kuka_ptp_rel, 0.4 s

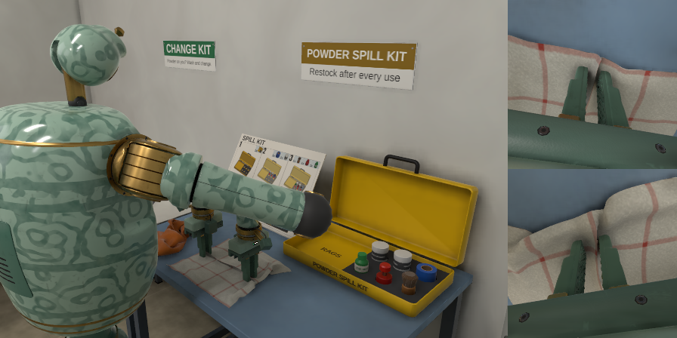R joints 69 50 -95 117 -145 91 140, 364 -211 14, 0 0 -100, -99 10 0, 16. L joints 62 9 -85 92 92 -110 21, 380 -21 13, 0 0 -100, 99 -12 0, 12. Torso joints 376. Base. Camera -407 -864 653, 73 60 -31, 63 -78 -2

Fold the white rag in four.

R: PTP_REL {A1 -0.05, A2 0.17, A3 0.08, A4 -0.10, A5 0.23, A6 -0.06, A7 -0.35}
R: GRIP(5.6)
L: PTP_REL {A1 0.01, A2 0.10, A3 0.00, A4 0.03, A5 -0.01, A6 0.02, A7 -0.11}
L: GRIP(6.3)
